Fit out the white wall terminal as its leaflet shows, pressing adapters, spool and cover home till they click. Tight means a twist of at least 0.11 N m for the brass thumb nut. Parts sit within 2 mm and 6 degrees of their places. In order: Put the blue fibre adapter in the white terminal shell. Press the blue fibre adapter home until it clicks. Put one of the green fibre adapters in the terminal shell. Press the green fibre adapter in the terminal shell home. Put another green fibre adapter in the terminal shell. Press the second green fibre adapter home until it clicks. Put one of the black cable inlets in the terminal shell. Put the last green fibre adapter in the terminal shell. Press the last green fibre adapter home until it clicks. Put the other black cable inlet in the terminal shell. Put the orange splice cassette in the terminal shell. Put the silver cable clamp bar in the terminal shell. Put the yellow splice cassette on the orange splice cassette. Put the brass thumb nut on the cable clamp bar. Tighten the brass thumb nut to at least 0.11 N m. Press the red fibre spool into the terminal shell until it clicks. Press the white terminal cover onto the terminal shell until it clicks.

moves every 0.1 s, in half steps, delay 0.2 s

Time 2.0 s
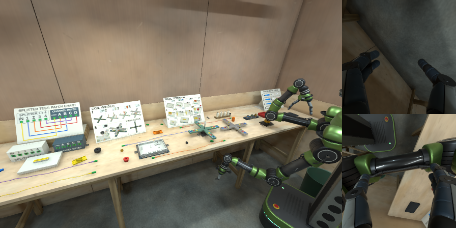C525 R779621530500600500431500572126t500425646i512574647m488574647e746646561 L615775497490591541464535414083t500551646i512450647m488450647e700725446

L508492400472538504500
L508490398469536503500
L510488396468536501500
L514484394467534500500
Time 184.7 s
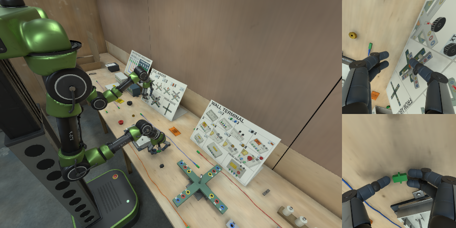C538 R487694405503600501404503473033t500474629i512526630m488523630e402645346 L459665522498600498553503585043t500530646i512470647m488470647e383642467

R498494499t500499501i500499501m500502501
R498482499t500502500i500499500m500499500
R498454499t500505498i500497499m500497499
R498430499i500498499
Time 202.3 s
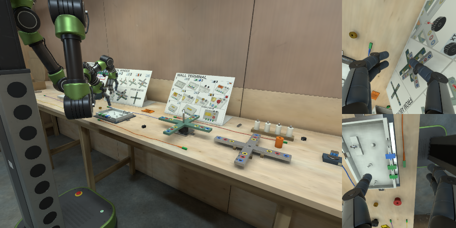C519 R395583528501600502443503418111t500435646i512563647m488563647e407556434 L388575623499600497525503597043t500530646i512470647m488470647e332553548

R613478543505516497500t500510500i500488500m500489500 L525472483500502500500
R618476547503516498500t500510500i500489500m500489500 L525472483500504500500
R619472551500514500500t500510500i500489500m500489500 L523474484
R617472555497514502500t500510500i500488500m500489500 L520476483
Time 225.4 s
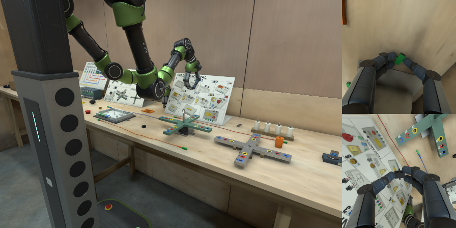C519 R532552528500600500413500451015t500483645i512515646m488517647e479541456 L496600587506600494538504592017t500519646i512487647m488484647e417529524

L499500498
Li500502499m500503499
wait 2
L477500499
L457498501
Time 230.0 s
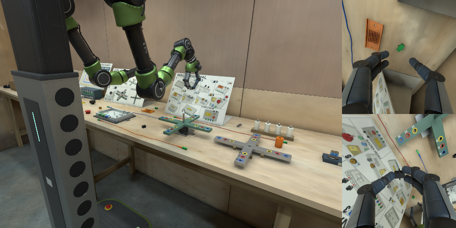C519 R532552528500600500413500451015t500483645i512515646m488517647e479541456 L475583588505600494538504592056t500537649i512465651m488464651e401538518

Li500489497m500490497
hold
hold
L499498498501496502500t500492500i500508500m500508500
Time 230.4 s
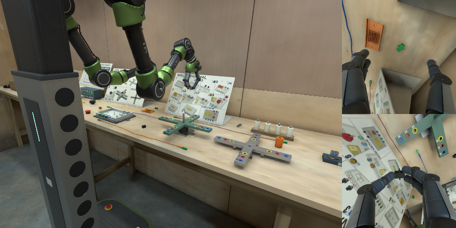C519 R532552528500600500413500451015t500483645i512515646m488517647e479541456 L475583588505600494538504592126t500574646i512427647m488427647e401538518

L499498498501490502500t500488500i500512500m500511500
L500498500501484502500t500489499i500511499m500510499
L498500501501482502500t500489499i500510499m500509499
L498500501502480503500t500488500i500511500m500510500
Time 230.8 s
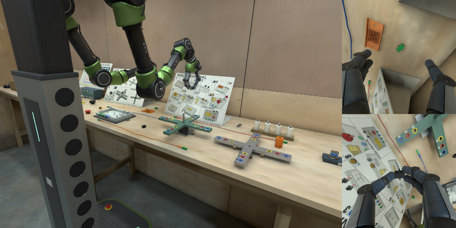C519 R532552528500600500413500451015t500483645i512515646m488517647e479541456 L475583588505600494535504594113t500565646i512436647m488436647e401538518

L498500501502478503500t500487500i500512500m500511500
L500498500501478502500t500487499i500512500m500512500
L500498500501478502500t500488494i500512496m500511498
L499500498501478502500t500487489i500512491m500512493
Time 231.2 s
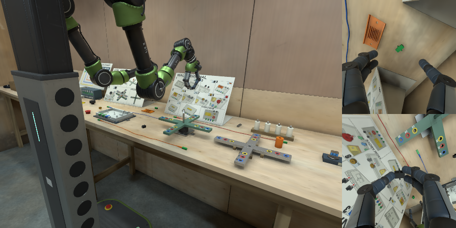C519 R532552528500600500413500451015t500483645i512515646m488517647e479541456 L475583589504600496522503597082t500549645i512451647m488450647e403537518

L499500498502478503500t500487486i500514485m500512487
L497500500502478503500t500489490i500511488m500512486
L498500501502476503500t500491494i500509493m500510491
L500500500501476502500t500497498i500503498m500503496
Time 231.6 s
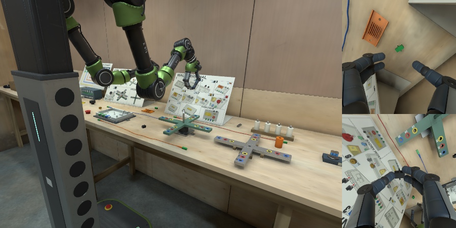C519 R532552528500600500413500451015t500483645i512515646m488517647e479541456 L475584589504600497511503599051t500534633i512467635m488465637e404537518

L500500500501478502500t500497499i500503499m500502499
L499500498501478502500i500501499m500502499
L497502500502478503500t500497499i500502499
L499502498501478502500t500499500i500501500m500501500
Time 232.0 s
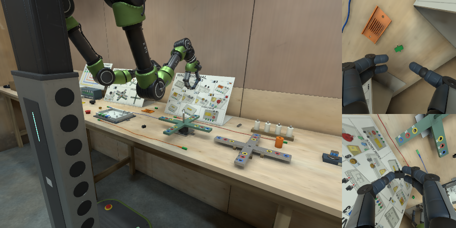C519 R532552528500600500413500451015t500483645i512515646m488517647e479541456 L475584589503600498498502600039t500528629i512472631m488471631e406536519

L499504498503478500500t500498500i500502500m500501500
L499508498501478502500t500501500i500501500m500502500
L499510498502478503500t500501500
L499512498501478502500
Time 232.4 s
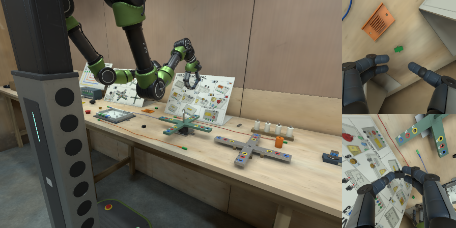C519 R532552528500600500413500451015t500483645i512515646m488517647e479541456 L475585589502600499484501599035t500526629i512474630m488473630e408535519

L499516498501478502500
L498516497501478502500
L498518497501478502500
L498518497503478500500
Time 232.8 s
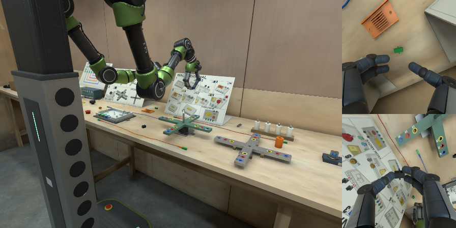C519 R532552528500600500413500451015t500483645i512515646m488517647e479541456 L475588589501600500471500596036t500527629i512474630m488474630e410534520

L496518498503476500500
L496518498501476502500
L499518498501478502500
L498520497501478502500
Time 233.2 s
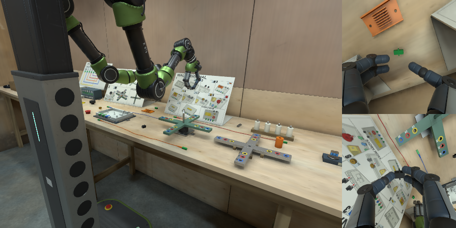C519 R532552528500600500413500451015t500483645i512515646m488517647e479541456 L475591589500600501459499591036t500527629i512474630m488474630e412533521

L499518498501478502500
L498514497501482502500
L498510497501486502500
L498506497
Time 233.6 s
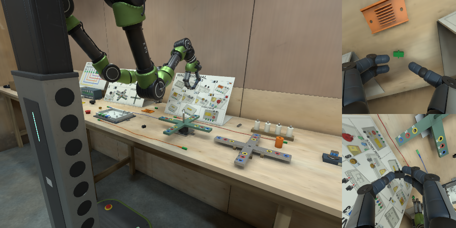C519 R532552528500600500413500451015t500483645i512515646m488517647e479541456 L475594589499600502449498586036t500527629i512474630m488474630e414531522

L499502498
hold
hold
L497510500
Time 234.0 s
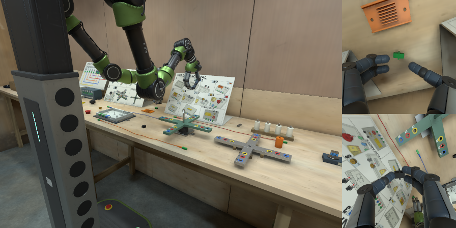C519 R532552528500600500413500451015t500483645i512515646m488517647e479541456 L475595589498600502445497584036t500527629i512474630m488474630e415531523

L497522500
L497532500
L497536500
L497536500
L497534500
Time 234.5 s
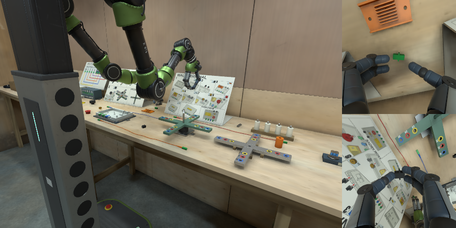C519 R532552528500600500413500451015t500483645i512515646m488517647e479541456 L475599589498600502445497584036t500527629i512474630m488474630e416530523

L499528498
L499522498
hold
L499506498502502499500
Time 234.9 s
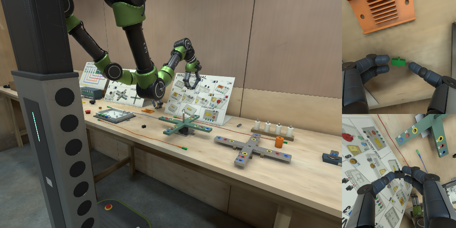C519 R532552528500600500413500451015t500483645i512515646m488517647e479541456 L474604589498600502445497584036t500527629i512474630m488474630e417529524

hold
Lt500500501i500500501
Lm500499501
Li500499501
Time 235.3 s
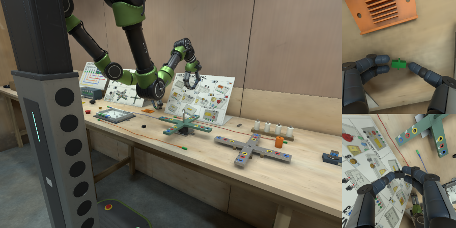C519 R532552528500600500413500451015t500483645i512515646m488517647e479541456 L475605589499600503446497584036t500527629i512474630m488475630e417529524

Lt500496501i500504501m500504501
Lt500495500
Li500505500m500505500
L496504498t500495500i500505500m500505500
Lt500495500i500505500m500505500
Lt500499500i500501500m500501500
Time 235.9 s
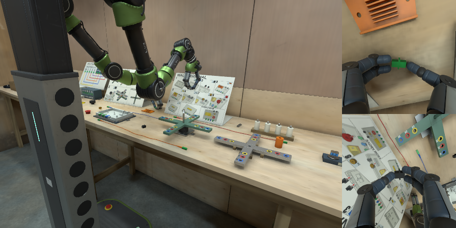C519 R532552528500600500413500451015t500483645i512515646m488517647e479541456 L475605589499600503446497584028t500523629i512478630m488478631e417529524

Lt500499499i500501499m500500499
hold
L498500497t500498500i500502500m500501500
L498492497
L498484497
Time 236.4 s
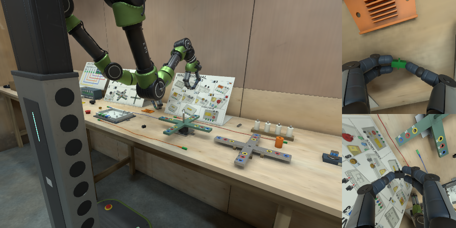C519 R532552528500600500413500451015t500483645i512515646m488517647e479541456 L475605589499600503446497584023t500521628i512480630m488481630e417529524

L496478498
L497470500
L497464500i500503499
L499456498
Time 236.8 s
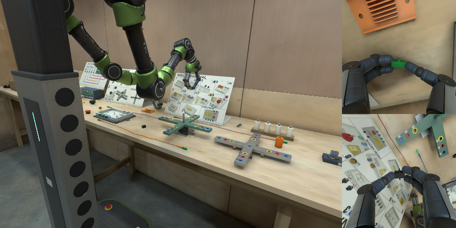C519 R532552528500600500413500451015t500483645i512515646m488517647e479541456 L475604589499600503446497584023t500520629i512480631m488482630e416530523

L498452497
L499448498
L499450498
L499460498
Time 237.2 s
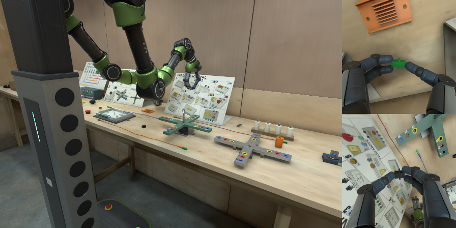C519 R532552528500600500413500451015t500483645i512515646m488517647e479541456 L474597589499600503446497584022t500520629i512480631m488482630e415531522

hold
hold
L497496500
hold
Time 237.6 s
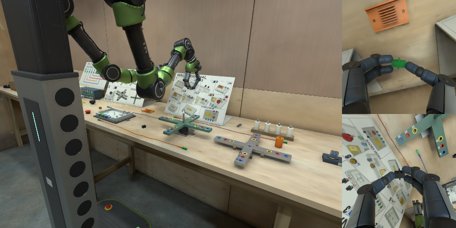C519 R532552528500600500413500451015t500483645i512515646m488517647e479541456 L474590589499600503446497584022t500520629i512480631m488482630e414531522

hold
L499522498
L499544498
L499562498
L499566498499500498500
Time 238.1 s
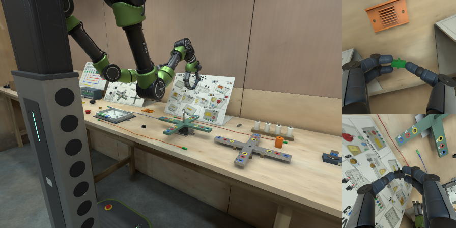C519 R532552528500600500413500451015t500483645i512515646m488517647e479541456 L474591589499600503446497584022t500520629i512480631m488482630e414531522

L497556500
L497544500
L497528500
L499518498i500502500
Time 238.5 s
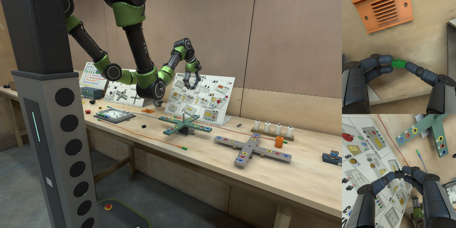C519 R532552528500600500413500451015t500483645i512515646m488517647e479541456 L474602589499600502446498584022t500520629i512480631m488482630e416530523

L499508498t500499500i500501500
Lt500501500i500499500m500499500
Lt500503500i500498500m500498500
Lt500504500i500496500m500496500
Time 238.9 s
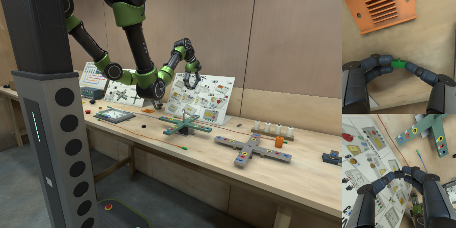C519 R532552528500600500413500451015t500483645i512515646m488517647e479541456 L474605589499600502446498584022t500520629i512480631m488482630e416529524

Lt500505500i500495500m500495500
Lt500507501i500494500m500494500
Lt500507502i500494501m500494501
Li500495501m500495501
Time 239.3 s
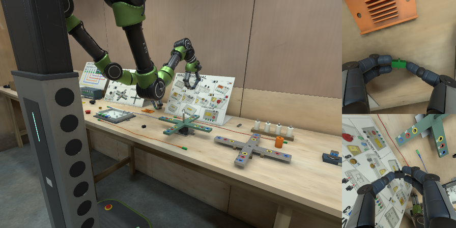C519 R532552528500600500413500451015t500483645i512515646m488517647e479541456 L475605589499600502446498584028t500523628i512478630m488479630e416529524

Lt500505502i500496501
hold
hold
Lt500500501i500500501m500501500
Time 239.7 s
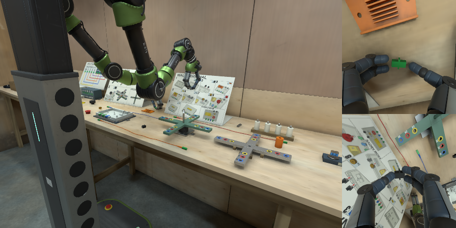C519 R532552528500600500413500451015t500483645i512515646m488517647e479541456 L475605589499600502446498584039t500528629i512472630m488473630e416529524

Lt500497500i500502500m500502500
Lt500497499
hold
Li500502500m500501500
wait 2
L496498498
L493496497500502500500t500500501
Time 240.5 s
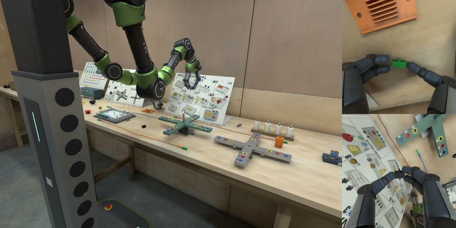C519 R532552528500600500413500451015t500483645i512515646m488517647e479541456 L475605589499600502446498584033t500526628i512475630m488475630e416529524

L495498496t500501501i500499501m500499501
L496502498t500502501
hold
Lt500497501i500504500m500504500
Lt500496501i500505500m500505500
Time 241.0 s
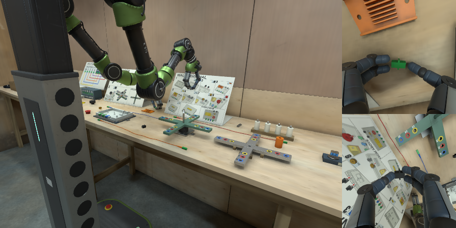C519 R532552528500600500413500451015t500483645i512515646m488517647e479541456 L474605589499600502447498585034t500526629i512475630m488475630e416530523

Lm500505500
Lt500495500i500505500m500505500
Lt500495500i500504500
Lt500499500i500501500m500501500
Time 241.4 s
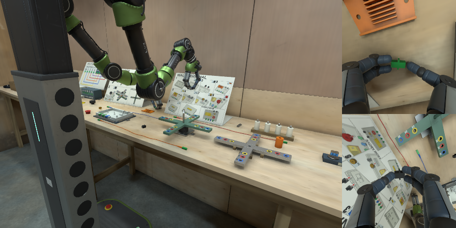C519 R532552528500600500413500451015t500483645i512515646m488517647e479541456 L474605589499600502447498585027t500523629i512479630m488479631e416530523

Lt500499499i500501499m500501499
hold
L498502497t500497499i500502499m500502499
L498496497
L498488497
L498480497t500498500
